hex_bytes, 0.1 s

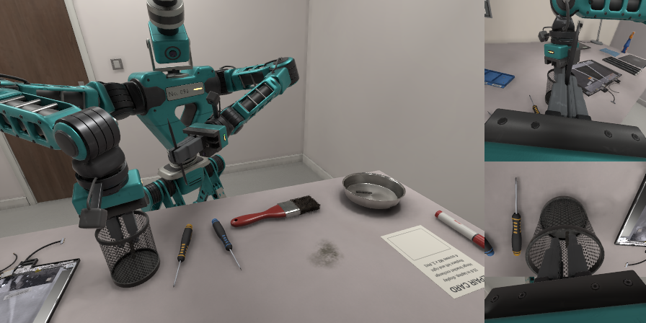R -232 293 354, -7 99 16, -90 0 -44, 14. L -150 190 481, -51 9 -86, -86 0 51, 5. Camera 369, -3 41 91, 100 7 0

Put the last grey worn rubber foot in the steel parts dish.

80380482F800800800DB0800800800800800800F2E
